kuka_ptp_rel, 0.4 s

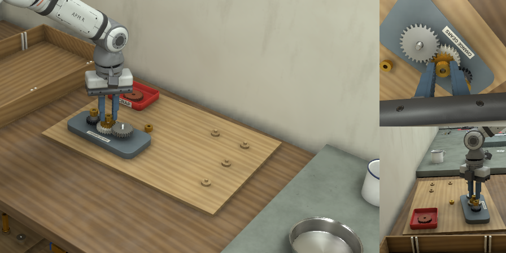R joints 13 30 97 0 53 -64, 597 -126 80, 0 0 -100, -78 63 0, 20. Torso joints 480. Base. Camera -466 -998 948, 72 43 -54, 55 -83 9

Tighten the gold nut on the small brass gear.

PTP_REL {A1 0.18, A2 0.19, A3 -0.27, A4 0.23, A5 0.22, A6 47.15}
GRIP(10.3)
